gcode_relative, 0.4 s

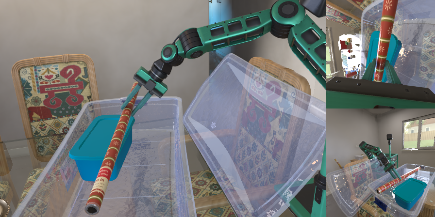R 728 618 195, 8 67 -74, -15 -72 -68, 35. Camera -355 660 655, 91 -15 -40, -19 -98 -6

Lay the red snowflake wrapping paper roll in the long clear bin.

G91 G1 X-58.2 Y-30.9 Z-16.4 A-12.0 B4.7 C-0.1 S26.0
